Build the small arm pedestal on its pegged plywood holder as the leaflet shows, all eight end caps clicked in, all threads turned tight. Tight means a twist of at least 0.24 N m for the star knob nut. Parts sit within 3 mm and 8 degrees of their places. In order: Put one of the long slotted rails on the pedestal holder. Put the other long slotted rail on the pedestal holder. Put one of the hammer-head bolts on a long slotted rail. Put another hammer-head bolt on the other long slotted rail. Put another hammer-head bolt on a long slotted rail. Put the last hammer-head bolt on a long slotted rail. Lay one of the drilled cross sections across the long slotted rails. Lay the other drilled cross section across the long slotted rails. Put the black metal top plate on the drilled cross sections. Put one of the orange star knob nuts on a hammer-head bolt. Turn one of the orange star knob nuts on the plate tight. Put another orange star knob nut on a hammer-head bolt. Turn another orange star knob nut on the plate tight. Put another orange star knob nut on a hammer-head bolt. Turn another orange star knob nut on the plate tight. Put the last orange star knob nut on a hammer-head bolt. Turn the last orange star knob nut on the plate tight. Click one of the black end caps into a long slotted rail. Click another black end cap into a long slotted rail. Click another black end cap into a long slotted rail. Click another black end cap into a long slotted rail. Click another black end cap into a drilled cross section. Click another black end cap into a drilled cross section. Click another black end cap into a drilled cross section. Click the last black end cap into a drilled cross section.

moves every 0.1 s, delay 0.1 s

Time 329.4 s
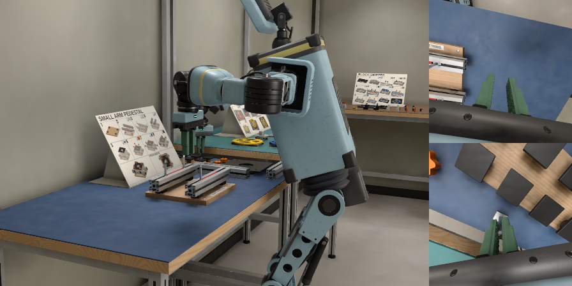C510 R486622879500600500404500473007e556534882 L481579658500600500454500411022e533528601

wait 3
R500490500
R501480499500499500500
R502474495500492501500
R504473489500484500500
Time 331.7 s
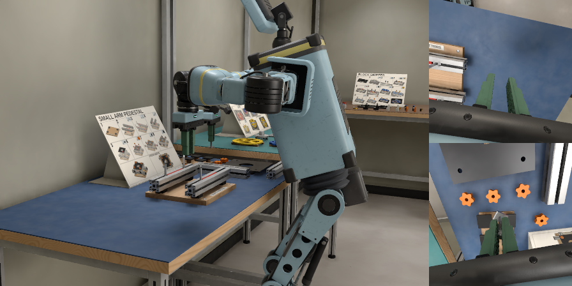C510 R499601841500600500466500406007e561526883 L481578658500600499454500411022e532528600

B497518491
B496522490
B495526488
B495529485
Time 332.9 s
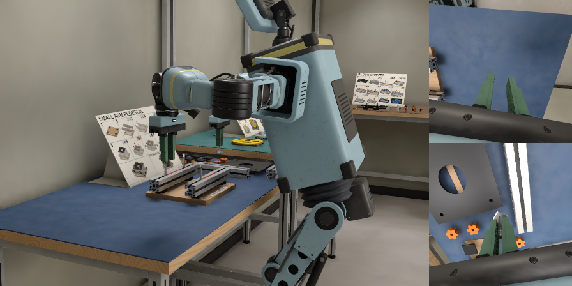C510 R508601812500600500454500411007e575526844 L465579633500600500443500418022e508528568

B495527486
B496524488
B497520490
B498515493
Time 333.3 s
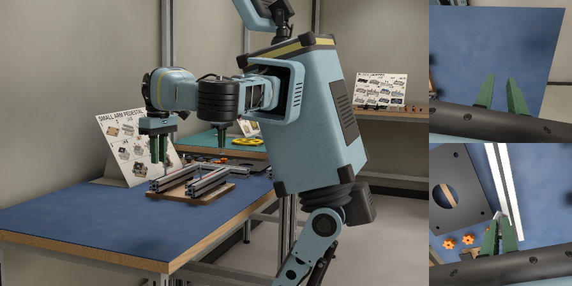C510 R510601803500600500450500413007e578526833 L460579626500600500439500420022e500528560

B498510495
hold
hold
hold
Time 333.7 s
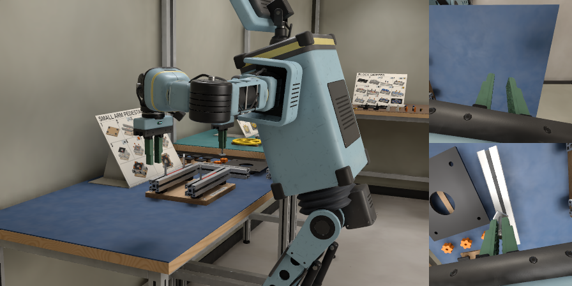C510 R510601800500600500449500414007e579526831 L458579623500600500438500421022e499528558

hold
hold
hold
hold
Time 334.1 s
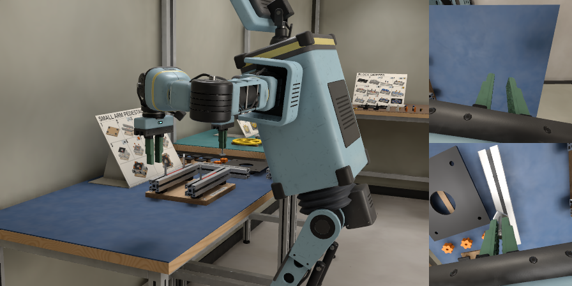C510 R510601801500600500449500414007e579526831 L459579624500600500438500421022e499528558

hold
R501500493500493500500
R502500484500485500500
R504499475500478500500
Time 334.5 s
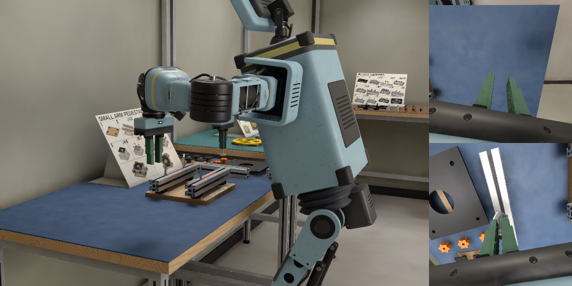C510 R511601797500600500459500409007e578526831 L459579624500600500438500421022e499528558

R505498468500472500500
R506500459500467500500
R507503452500465499500e471497494
R507506450500467499500
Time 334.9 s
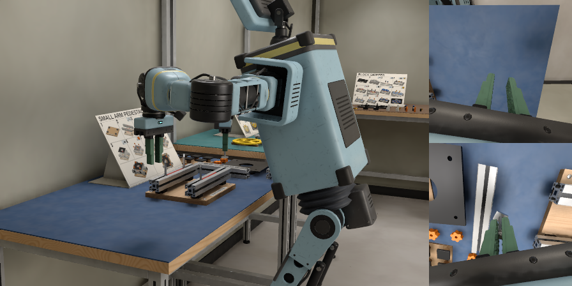C510 R514601780500600500506500400007e570526829 L459578624500600500438500421022e499528558

R506509453500470500500
R506511462500477500500
R504510473500485500500
R502506486499493500500
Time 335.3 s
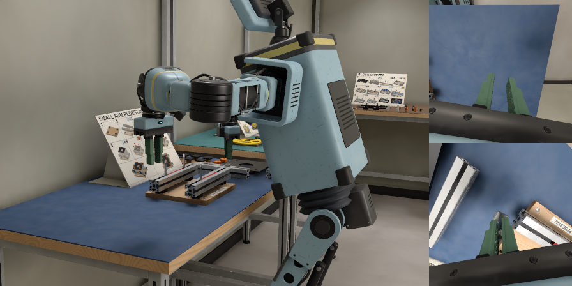C510 R516606763500600500541500409007e556528825 L459579624500600500438500421022e499528558

R501502496
hold
R500500500
R499500499
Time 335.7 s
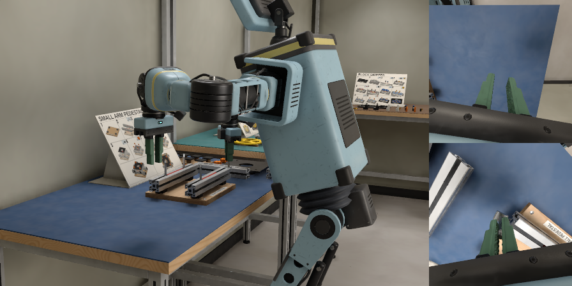C510 R516606762500600499542500409007e556529825 L459578624500600500438500421022e499528558

R498500495
R497501491
R497501492
R498500495
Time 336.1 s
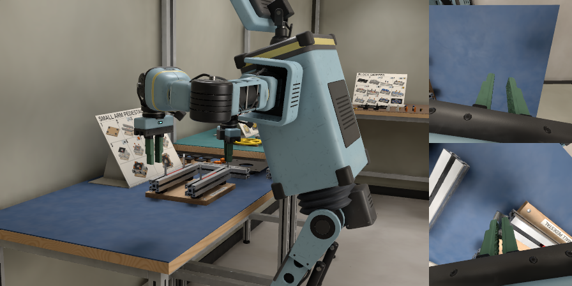C510 R515607759500600499542500409007e553529823 L459579624500600500438500421022e499528558

R499499497
R499500498
R498500499
R498500500
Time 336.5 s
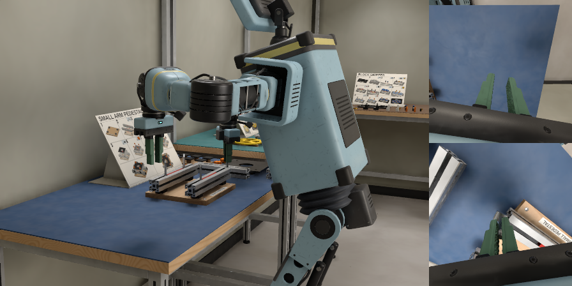C510 R515606758500600499542499409007e551529823 L459579624500600500438500421022e499528558

R498500501
R498500501
R498500500500503500500
R499500498500506500500
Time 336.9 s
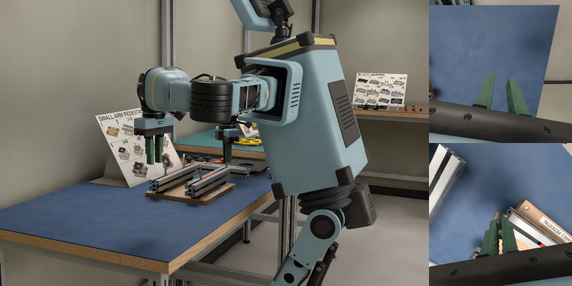C510 R514606758501600499541499409007e551529823 L459578624500600500438500421022e499528558

R499500497500508500500
R499500496500509501500
R499500498500507501500
hold
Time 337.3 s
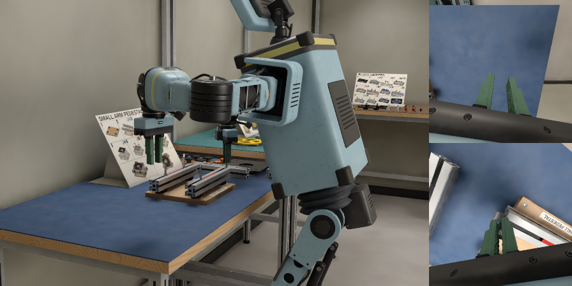C510 R514606757500600499530499405007e550530822 L459579624500600500438500421022e499528558

R500500500
hold
hold
R499500496500502500500
R497500491500503500500
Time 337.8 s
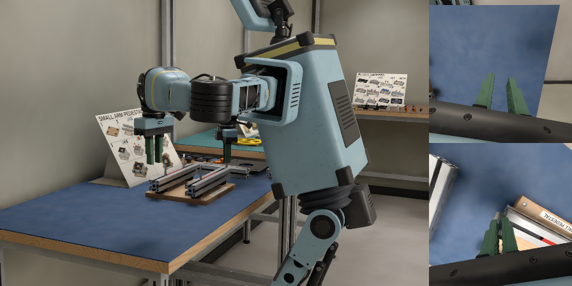C510 R514606756500600499527499404007e550530822 L459578624500600500438500421022e499528558

R493500484
R490500479500501500500e476499485
R489499476
R489499475
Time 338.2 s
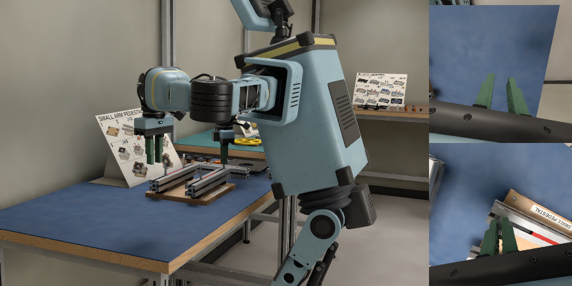C510 R510606748500600499526499403007e540531816 L459578624500600500438500421022e499527558

R489500475
R489499477
R492499483
R495499489
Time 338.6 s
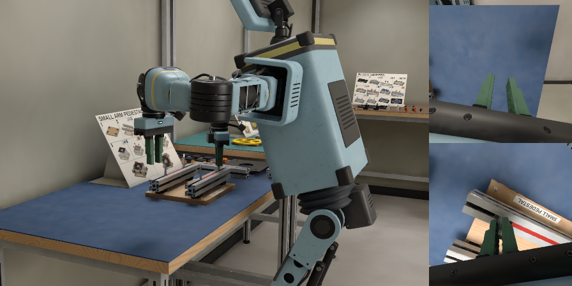C510 R506606738500600499526499403007e531532809 L458579624500600500438500421022e499527558

R498499495
hold
hold
R499499499500500500515
hold
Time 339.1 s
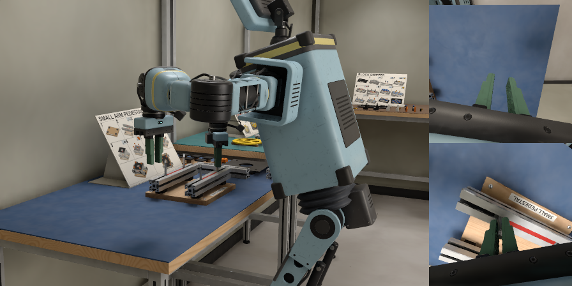C510 R505606737500600499526499403011e530532808 L459578624500600500438500421022e499527558

R500500500
hold
R501499501
R500493500
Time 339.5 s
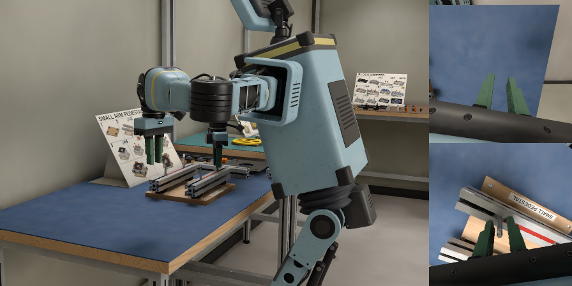C510 R505606737500600499526499403022e530532808 L459579624500600500438500421022e499527558

R500486500
R500479500
R500474501500501500540
R502474509500508500500
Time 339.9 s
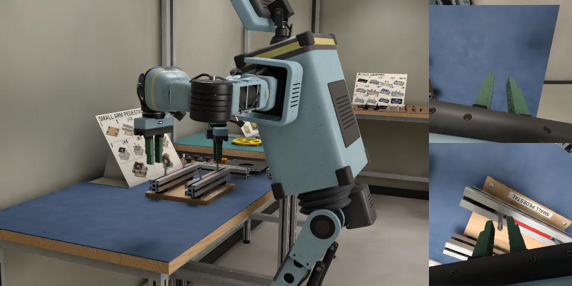C510 R505599737500600499526499403022e531527809 L459579624500600500438500421022e499527558

R505477521500516500500
R509486537500521500500e534489527
R512497549500522500500e545495531
R514507554500520500500e552503531
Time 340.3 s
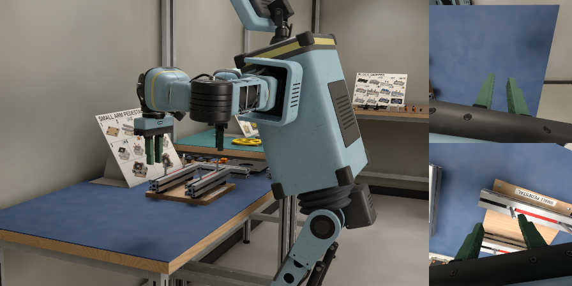C510 R508591749500600499501499400062e545523819 L459579624500600500438500421022e499528558

R515515554500518499500e553508526
R517521551500517499500e552510521
R518524549501516500500
R520527546501516500500
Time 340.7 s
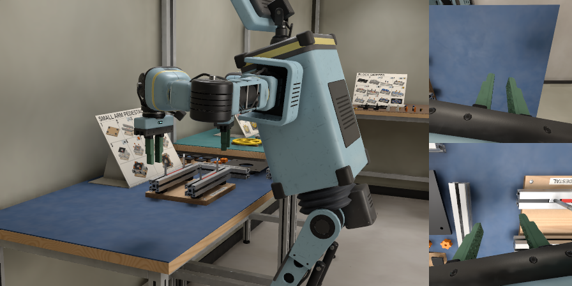C510 R515598772500600499474499404062e569527829 L459579624500600500438500421022e499527558

R521528542501515500500
R520525533501511500500
R517520523500507500500
R510510512500504500500
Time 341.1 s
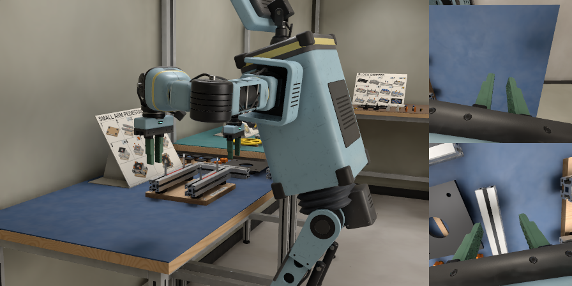C510 R524610789500600500455500411062e585532831 L459578624500600500438500421022e499527558

R503503503
hold
hold
R491511505
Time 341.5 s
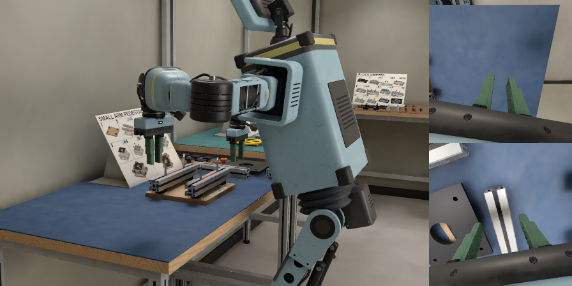C510 R525611790500600500453500412062e586532831 L458579624500600500438500421022e499527558

R483522509
R480526510e479506498
R479524511
R480522511
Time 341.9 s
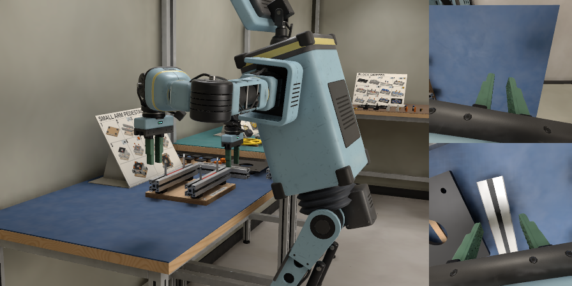C510 R518620794501600500453500412062e578535830 L458578624500600500438500421022e499527558

R483520509
R489511505
hold
R500500500
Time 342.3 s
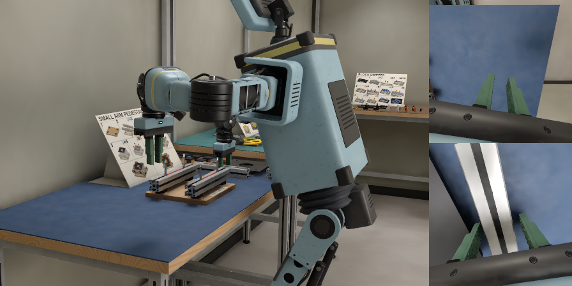C510 R512627797501600500453500412062e573537829 L458579624500600500438500421022e499527558

R500500500500500501460
R500500500500500500460
R500500500500500500460
R500500500500500500460
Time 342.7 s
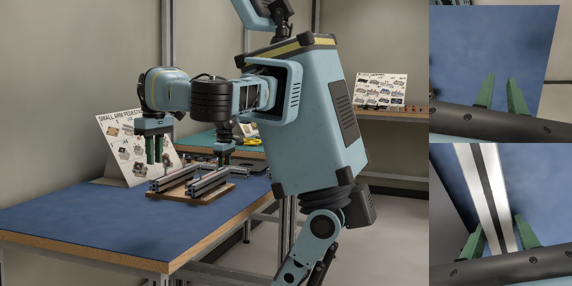C510 R512627797500600500453500412040e574537829 L459579624500600500438500421022e499527558

hold
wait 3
R500496500
R500491500
R499484500
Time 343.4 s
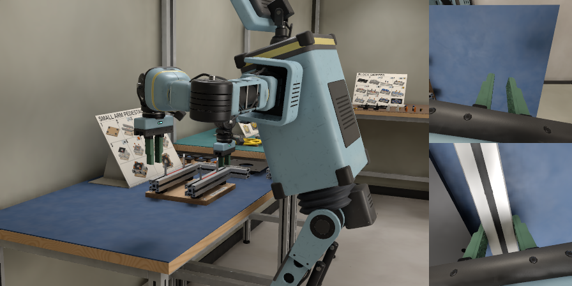C510 R512626797501600500453500412040e574537830 L458579624500600500438500421022e499527558

R499479498
R495471489
R491464478500499500500
R487462465500498500500e477486496
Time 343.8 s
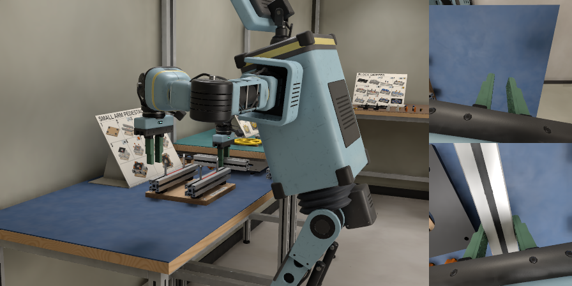C510 R510614793501600500454500411040e573533830 L459578624500600500438500421022e499527558

R483463456500498500500e467485493
R481464451e460486489
R481466450500498501500e458486485
R481468449e455486480
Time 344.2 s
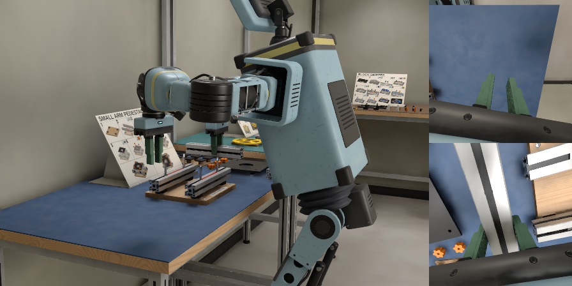C510 R503599772500600500456500410040e556527825 L458579624500600500438500421022e499528558

R480471448e454487475
R479476446500499500500e452489470
R479483447500498500500e454492467
R483497455e462499469
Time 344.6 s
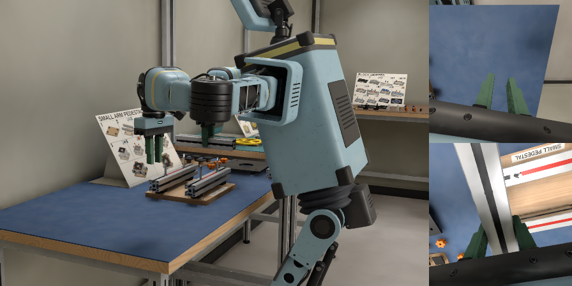C510 R494589749501600500457500410040e535522813 L459579624500600499438500421022e499528558

R487506467500499501500
R494507483
R499502495
hold
